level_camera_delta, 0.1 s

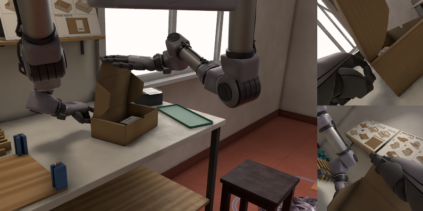R -127 252 1055, -61 79 5, -79 -61 3, 30, tips 55 104 74, 30 145 96, 5 154 101, -20 146 96, -45 125 81. L -265 440 1075, 28 91 32, -59 42 -69, 0, tips 33 -78 94, 26 -110 121, 5 -40 64, -11 -37 58, -27 -36 54. Base. Camera 472, 1 31 95, 100 -3 0

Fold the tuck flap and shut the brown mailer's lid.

R507519491498499508499t500500500i500498501m500499502r500499502l501495506 L500500499t500500500i500499499m500499500r500500500l500501500 B500500500
